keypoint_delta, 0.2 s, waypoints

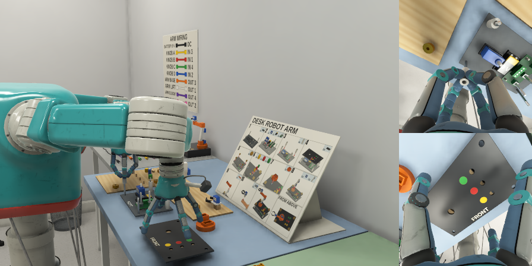R -68 392 867, 0 100 1, -91 1 -42, 126, tips 0 -73 123, 95 0 110, 0 72 124, -96 0 109. L -255 374 1220, -4 100 3, 98 3 17, 8, tips 0 9 123, 11 0 122, 0 -12 122, -10 0 123. Base. Camera 450, 0 19 98, 100 1 0

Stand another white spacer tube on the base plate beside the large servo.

R500500499499500502499500501t500500500i502500498m500500500r500500500 L499528501494500498508501500t500488492i484500491m498517490r519500488 B500500501
